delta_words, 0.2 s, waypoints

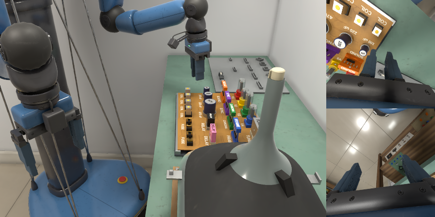R -221 360 438, 0 100 0, 66 0 75, 94. L 113 385 886, 8 100 2, -31 1 95, 23. Base. Camera 1221, -1 51 86, 100 2 0

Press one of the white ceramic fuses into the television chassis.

R right 0 L right 11 away 9 tipnear 2 ccw 8 tipleft 4 B500500500
